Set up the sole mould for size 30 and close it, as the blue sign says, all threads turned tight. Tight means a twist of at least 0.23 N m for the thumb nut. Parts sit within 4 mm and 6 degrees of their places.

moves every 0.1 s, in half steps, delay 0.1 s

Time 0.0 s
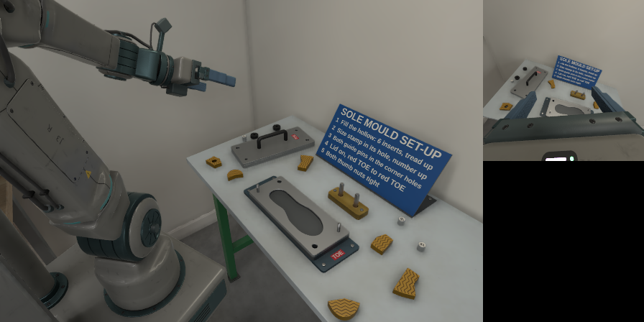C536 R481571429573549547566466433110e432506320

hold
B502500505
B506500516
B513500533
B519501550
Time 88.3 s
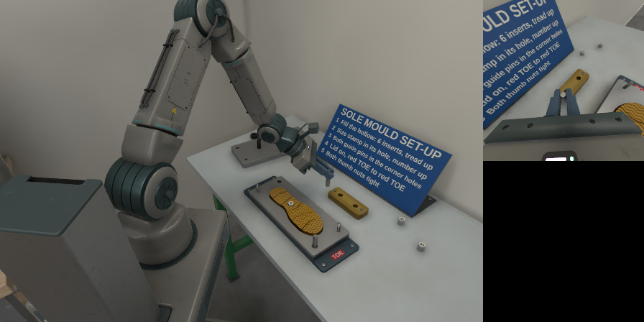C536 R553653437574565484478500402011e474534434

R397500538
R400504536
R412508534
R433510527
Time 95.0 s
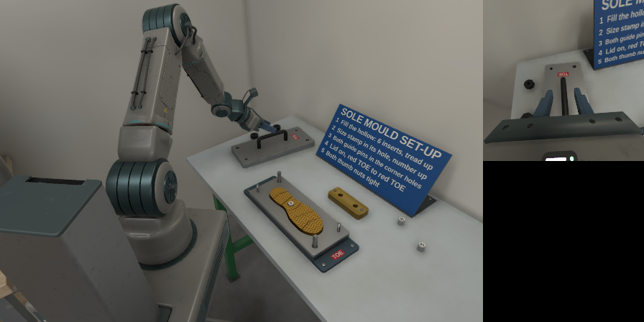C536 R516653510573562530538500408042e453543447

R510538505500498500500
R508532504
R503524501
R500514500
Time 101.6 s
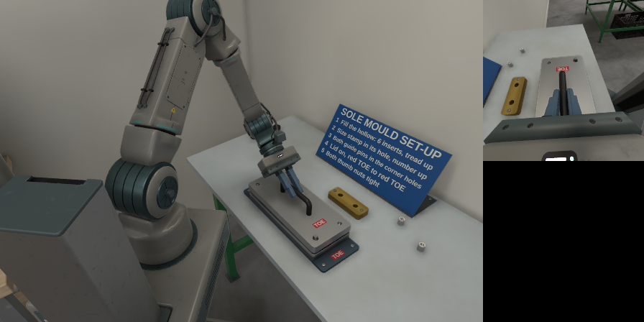C536 R527652415542562434416500446014e472534435

R498504501
R498502501
hold
hold
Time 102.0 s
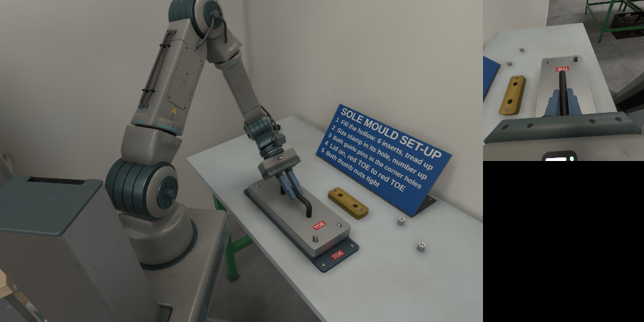C536 R527654415542562434416500446014e472536436

hold
R499500498500500500516
hold
hold
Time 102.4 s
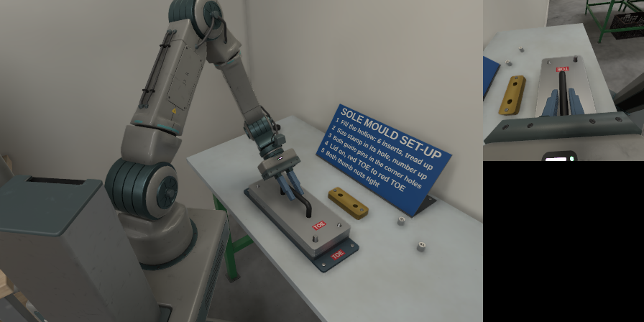C536 R527654415542562434416500446030e472536436

hold
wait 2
R500476500
R500452506500498500517
R500450540500488500500
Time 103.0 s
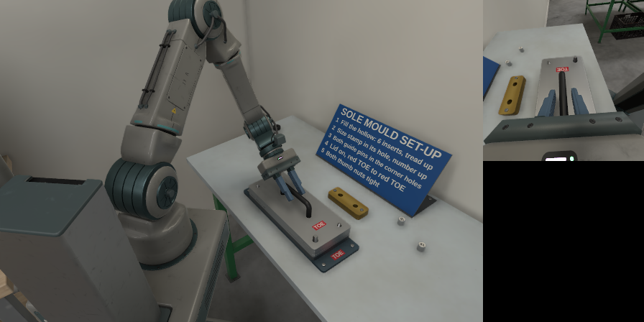C536 R527652415542562434416500446030e472535435

R499464584500478500500
R498480611500470500500
R499490615499468498500
R498498616499468498500
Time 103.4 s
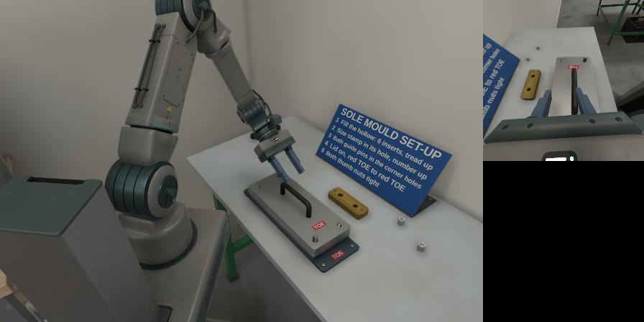C536 R527644430551562440424500435047e466531433

R498500618499468498500
R498500618500468500500
R498500616500468500500
R498500618500468500500
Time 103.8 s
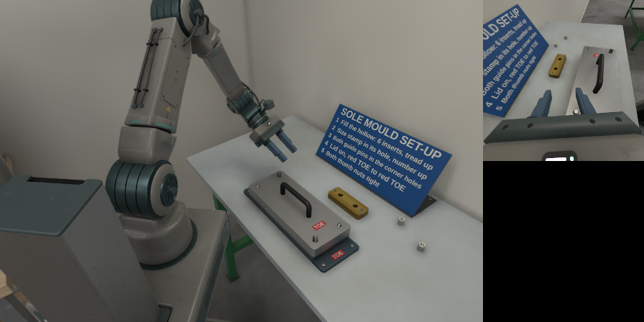C536 R526644454564561453441500419047e462535439

R496500618499468498500
R496500618499468498500
R496500618502466499500
R496500618502466499500
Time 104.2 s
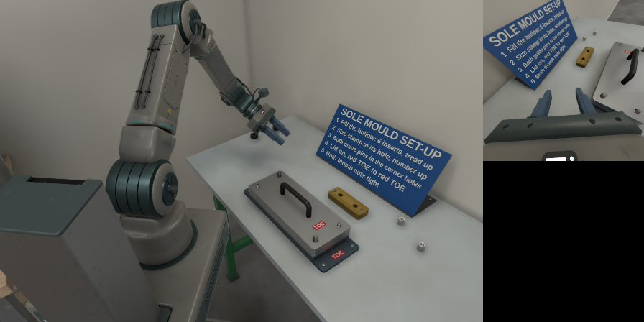C536 R525644479573561468461499408047e459541445

R496500618502468499500
R494500619499468498500
R494500619499468498500
R494502619502466499500
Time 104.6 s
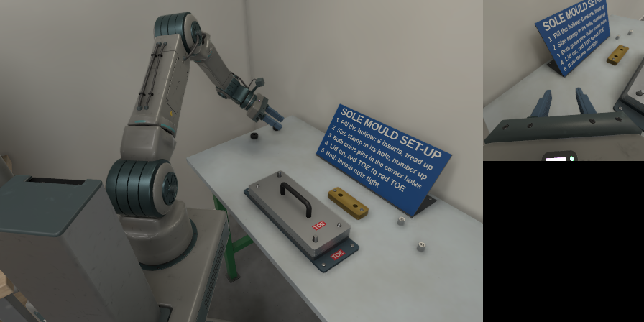C536 R524644501578561484480500402047e457549450

R496506618502466499500
R495520615502468499500
R495538608500470500500
R496560589500476500500
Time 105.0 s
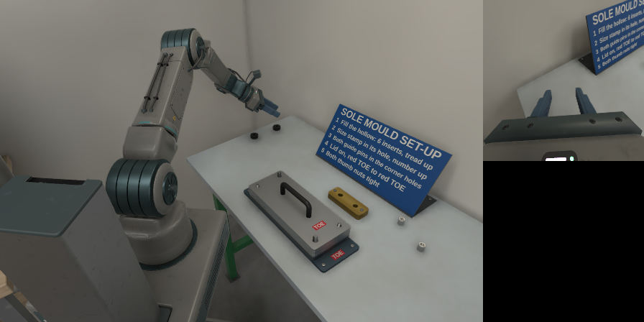C536 R523645529580560505506500400047e458560456

R498574565502482499500
R499570539502488499500
R500554517
R501536504
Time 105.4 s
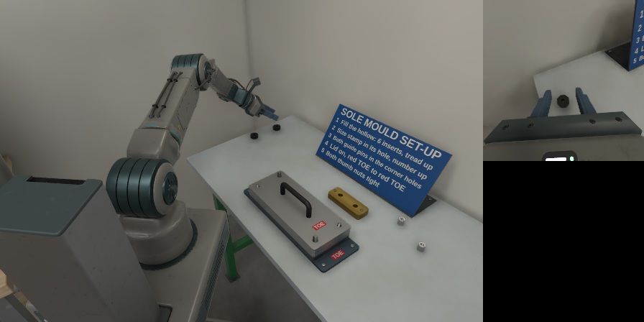C536 R522659544579560515520499402047e459577461

R500524500
R500510500
hold
R502500499
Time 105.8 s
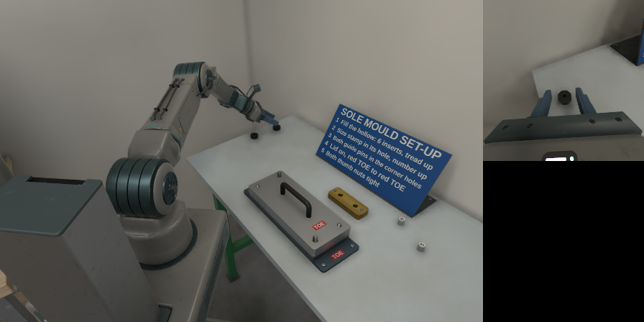C536 R521664544579560516520500402047e459582462

hold
hold
hold
R506520500
R513538502
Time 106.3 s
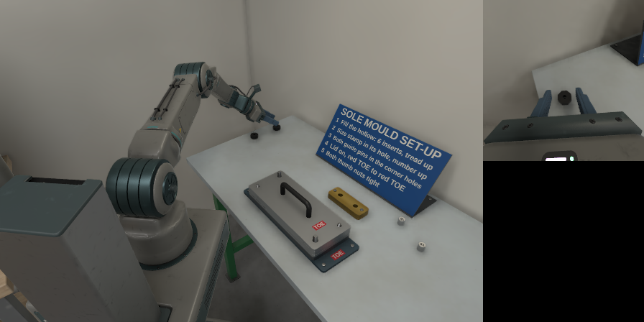C536 R522664544579560516520500402047e459582462

R513544502
R510534503
R503518501
hold
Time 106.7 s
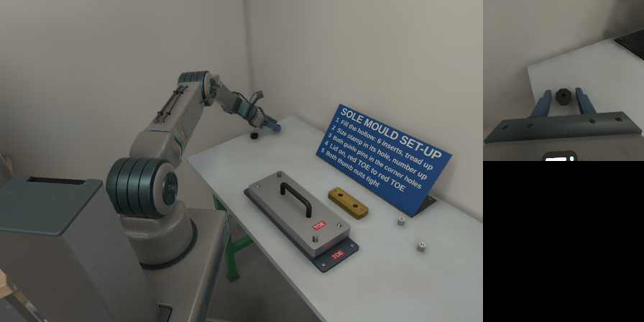C536 R524672545579560516520500402047e460589463

hold
R500500500500500500479
hold
hold
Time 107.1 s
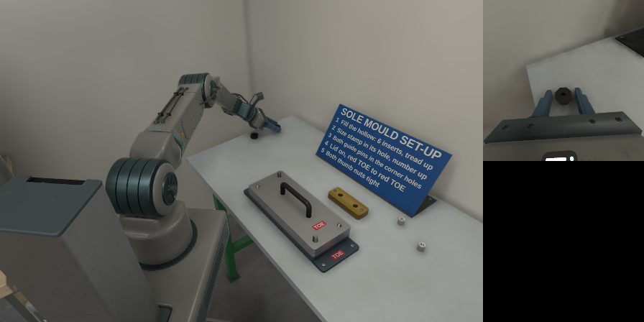C536 R524673545579560516520500402031e460590463

hold
R500500500500500500495
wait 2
R499476498e506478498
R499450492e506448494
R495424474500504500500
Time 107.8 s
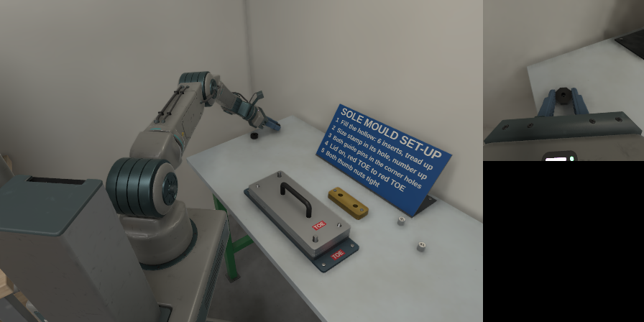C536 R524670545579560516520500402030e461589463

R490416448500508500500
R483428423500510500500
R479450401500512500500
R477474389498514501500
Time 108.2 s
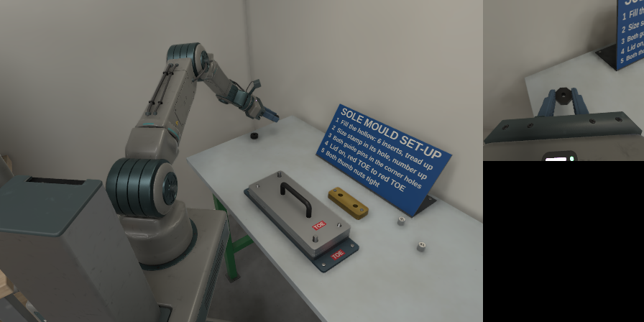C536 R521655533579559513516500401030e458568459

R475488386498514501500
R475498384498514501500
R475500384500516500500
R475500384499516498500
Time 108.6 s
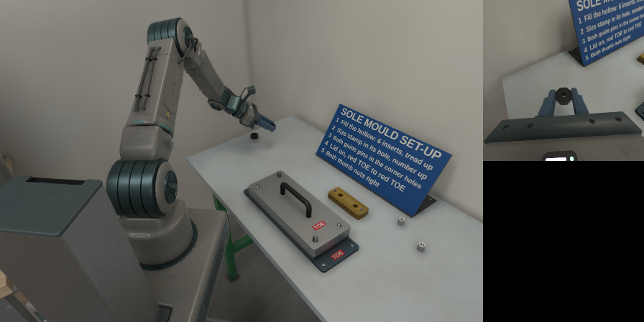C536 R516652509580560506507500400030e452551452

R475500386497514499500e482458475
R475502386498514501500
R477502383500516500500
R475500384500516500500
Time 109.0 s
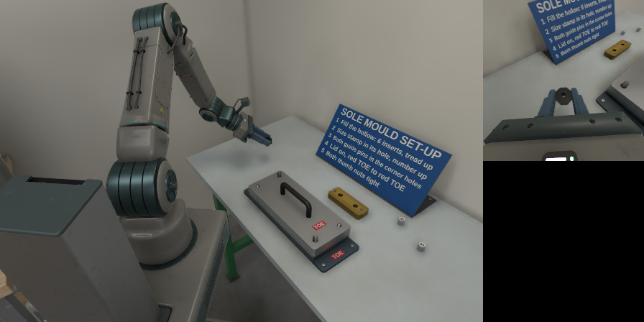C536 R511652485580560498497500400030e447542447

R473500384498514501500
R475502386498514501500
R475502386500514500500
R477504389500514500500
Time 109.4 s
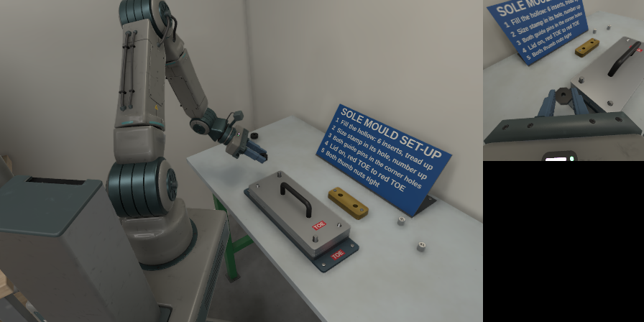C536 R506653461580560490487500401030e443535442

R478506399500514500500
R483508423497510499500
R487508447497506499500
R493510469500504500500
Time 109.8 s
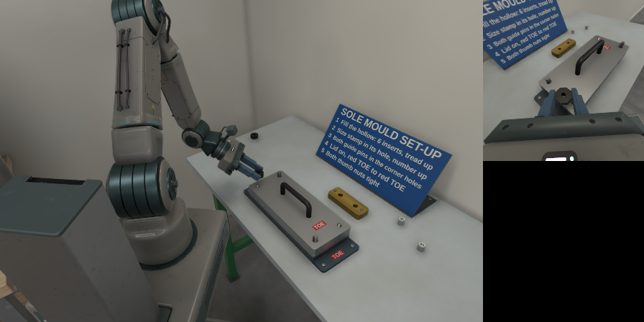C536 R502654442579559484480500402030e440533439

R496510482
R500508494
hold
R500500500
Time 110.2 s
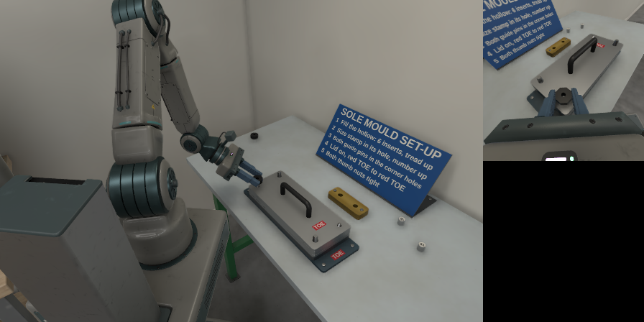C536 R501656439579559483478500402030e439534440

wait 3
R500502500
R500506500
R500508500
R500508500500502500500
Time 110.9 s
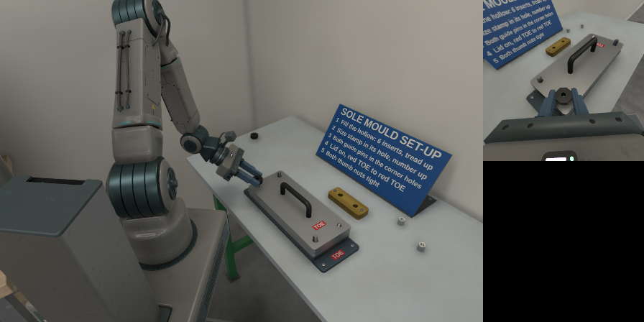C536 R501656439579559483478500402030e439535441

R500508500
R500510500
hold
hold
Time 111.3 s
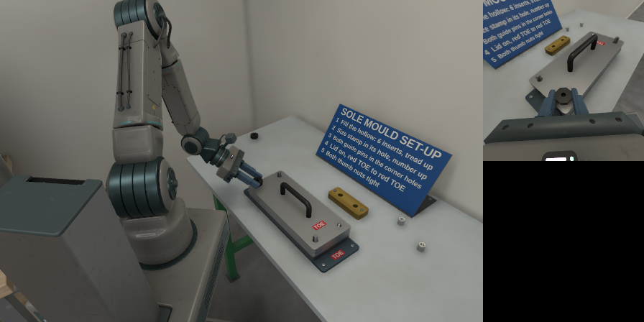C536 R501658439578560482478500403030e439536442

hold
hold
R502502499500500500512
hold
R500500500
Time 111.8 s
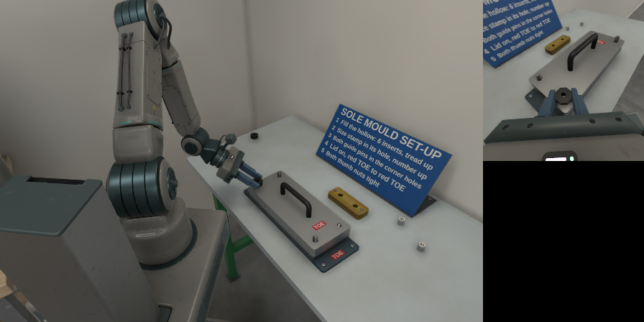C536 R501658439578560482478500403042e439537443

hold
R500500500501500504500
R502500499502500512500
R502500499506500521500
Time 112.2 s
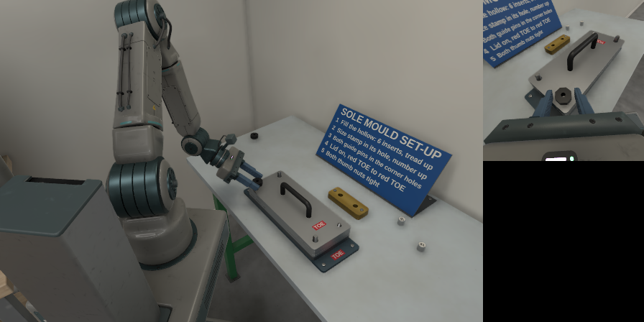C536 R501659439578560482478500403042e440536443

R502500499507500530500
R502502499508500533500
R502502499509500535500
R502502499508500533500
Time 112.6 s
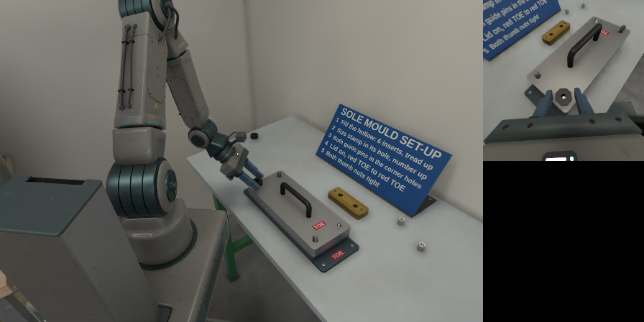C536 R501659439567573485478500403042e448529435

R502502499508500533500
R500502500509500535500
R498502501509500535500
R496504501508500533500
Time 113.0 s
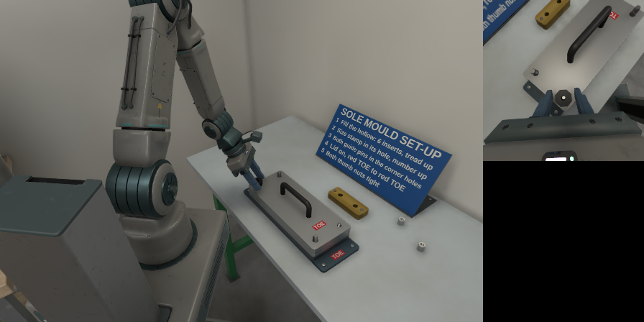C536 R502659439544589490478500403042e458522426

R494506502508500533500
R494504502509500535500
R494502500509498535500
R494500500507498531500
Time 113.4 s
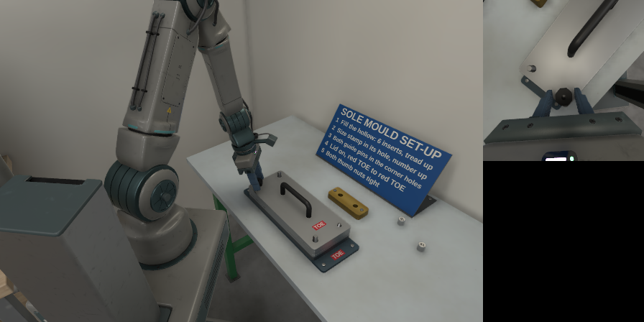C536 R501660439521598495477500403042e475520414

R494500500506500528500
R496500501505500519500
hold
hold
